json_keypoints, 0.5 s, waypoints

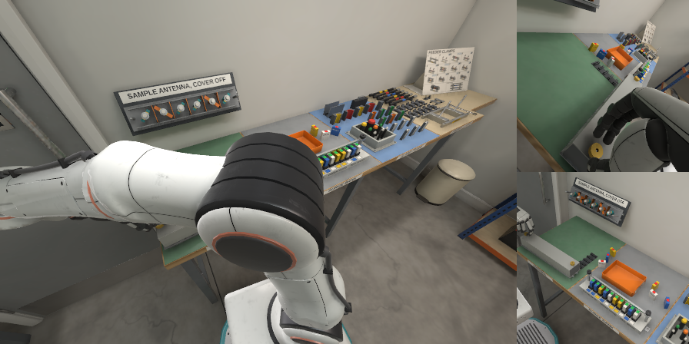R 391 321 114, 1 -1 -100, 39 -92 1, 33, tips 21 40 177, 34 93 178, 9 94 178, -14 57 94, -31 55 84. Base. Camera 17 133 611, 67 -23 -71, -32 -95 0
{"arm": {"points": [389.8, 322.7, 234.4, 380.3, 345.7, 114.1, 401.1, 297.2, 114.8], "thumb": [21.4, 39.6, 176.8], "index": [34.1, 93.3, 177.6], "middle": [8.9, 94.0, 177.9], "ring": [-14.3, 57.0, 93.7], "little": [-30.6, 55.1, 84.4]}, "base": [0.0, 0.0, 0.000]}

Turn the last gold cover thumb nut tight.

{"arm": {"points": [386.1, 319.5, 235.3, 363.1, 323.5, 114.7, 415.2, 316.6, 116.0], "thumb": [21.6, 39.4, 176.8], "middle": [8.8, 94.7, 178.0], "ring": [-14.3, 56.9, 93.7], "little": [-30.4, 55.1, 84.9]}, "base": [0.0, -0.1, 0.000]}
